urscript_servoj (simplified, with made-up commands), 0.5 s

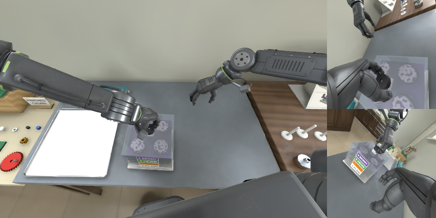R joints 105 72 -119 108 122 -50 -59, 444 -258 212, 0 0 -100, 19 98 0, 54, tips 12 6 105, 20 72 106, 5 72 106, -9 34 56, -18 32 50. L joints 115 14 -130 122 61 -33 68, 382 -28 190, -9 13 -99, -55 82 16, 45, tips 13 -10 104, 20 -68 105, 5 -68 106, -8 -35 55, -18 -33 50. Torso joints 834. Base. Camera 126 -19 655, 58 -14 -80, -24 -97 0
right: servoj([1.8252, 1.2508, -2.0805, 1.8919, 2.1254, -0.8740, -1.0336])
right: rq_move(86)
right: set_thumb([0.012, 0.006, 0.105])
right: set_index([0.020, 0.072, 0.106])
right: set_middle([0.005, 0.072, 0.106])
right: set_ring([-0.009, 0.034, 0.056])
right: set_little([-0.018, 0.032, 0.050])
left: servoj([2.0103, 0.2453, -2.2675, 2.1368, 1.0684, -0.5738, 1.1916])
left: rq_move(111)
left: set_thumb([0.013, -0.010, 0.104])
left: set_index([0.020, -0.068, 0.105])
left: set_middle([0.005, -0.068, 0.106])
left: set_ring([-0.008, -0.035, 0.055])
left: set_little([-0.018, -0.033, 0.050])
set_torso([0.834])
set_base([0.000, 0.000, 0.0000])

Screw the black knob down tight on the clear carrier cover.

right: servoj([1.8275, 1.2539, -2.0797, 1.8927, 2.1260, -0.8777, -1.0342])
right: rq_move(85)
left: servoj([1.8857, 0.0793, -2.0744, 2.0921, 1.1975, -1.3218, 2.3175])
left: set_middle([0.005, -0.069, 0.106])
left: set_ring([-0.008, -0.034, 0.056])
left: set_little([-0.018, -0.033, 0.049])
set_torso([0.833])
set_base([0.000, 0.000, -0.0002])
